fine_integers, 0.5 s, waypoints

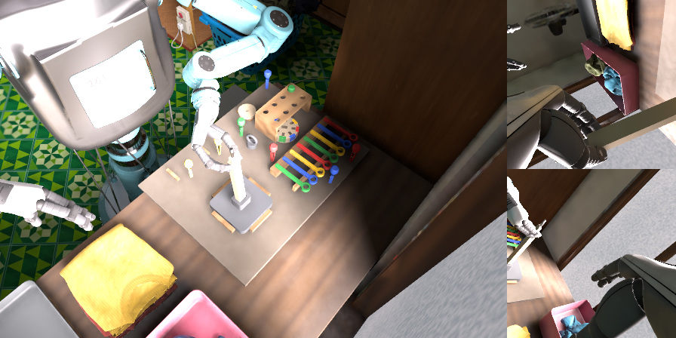R 447 -282 353, 26 22 -94, 72 61 34, 96, tips 15 -12 123, 21 106 124, 4 106 125. L 505 57 252, 91 14 -39, -14 99 1, 19, tips 11 -27 124, 21 -60 125, 4 -62 125. Base. Camera 879 -238 991, -37 37 -85, 68 73 2
44744,-28236,35334,12464,26811,4692,9600,1504,-1202,12308,2120,10564,12425,408,10634,12532,50543,5703,25213,-1337,19688,1077,1855,1089,-2728,12443,2091,-5967,12542,445,-6200,12507,0,0,0

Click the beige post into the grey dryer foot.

44741,-28245,35311,12465,26810,4687,9600,1500,-1198,12309,2123,10560,12426,403,10630,12534,50497,5722,25096,-834,19774,1652,360,1288,-4928,11743,2012,-4525,11985,448,-5575,12231,3,1,1
